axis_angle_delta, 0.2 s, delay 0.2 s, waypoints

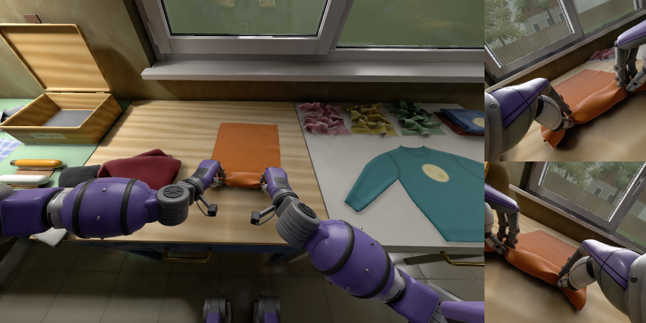R 438 -73 814, 38 16 -91, 92 -6 38, 1, tips 15 36 126, 22 53 126, 2 51 127, -13 47 122. L 461 72 812, 32 -25 -91, -91 18 -37, 5, tips 16 -33 126, 22 -52 126, 4 -53 126, -13 -47 122. Base. Head 0 53. Camera 165 0 1293, 61 0 -79, 0 -100 0

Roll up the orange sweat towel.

right position: 1.5 -0.5 2.0; rotation: 0.00 0.98 0.18 14.8; gripper: 0.0; thumb: 0.0 1.8 -0.6; index: -0.2 -0.9 -0.4; middle: 0.1 -0.7 -0.4; ring: 0.0 0.1 -0.1
left position: 1.5 0.0 2.0; rotation: 0.25 0.95 -0.20 14.6; gripper: 0.0; thumb: 0.0 -1.6 -0.5; index: -0.1 0.9 -0.3; middle: 0.0 0.4 -0.2; ring: 0.0 0.0 0.0
base: 0.0 0.0 0.0
head: 0.0 -0.6
